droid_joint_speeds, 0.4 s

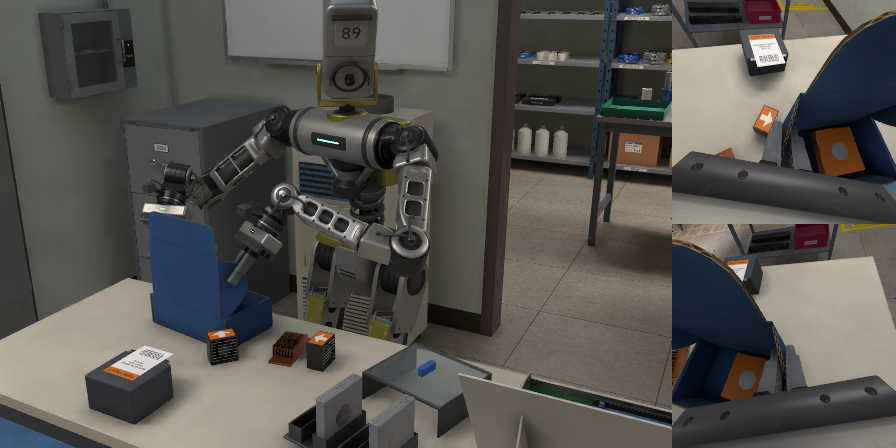R joints 34 38 -31 112 -136 75 13, 529 -165 169, 60 32 -73, 47 -88 0, 7. L joints 50 32 -59 118 27 -85 52, 498 78 168, 66 -16 -73, -24 -97 0, 8. Torso joints 457. Base. Camera 1406 1251 791, -69 -65 -32, -68 73 -1

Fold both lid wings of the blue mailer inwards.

[0.00, 0.00, 0.01, 0.07, -0.15, 0.09, 0.22, 0.87, 0.02, -0.02, -0.01, 0.04, -0.07, -0.16, 0.18, 0.87, 0.000, 0.000, 0.000, 0.000]
